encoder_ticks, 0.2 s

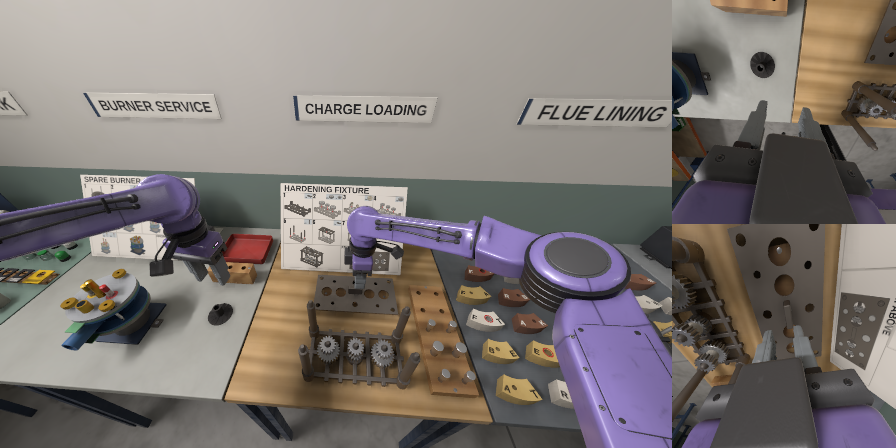R joints 106 15 65 79 -43 -89 -8, 544 -36 946, -2 -1 -100, 100 2 -2, 28. L joints 159 57 27 114 -32 -96 58, 441 310 1066, 0 0 -100, -12 -99 0, 47. Torso joints 756. Base. Camera 136 6 1483, 77 5 -63, 7 -100 0
3256,2214,2787,2941,1557,1041,1956,28,3856,2699,2359,3351,1681,959,2703,47,756,0,0,2048

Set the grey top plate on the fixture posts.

3237,2193,2779,2907,1543,1059,1952,28,3857,2699,2359,3351,1682,959,2703,47,756,0,0,2048
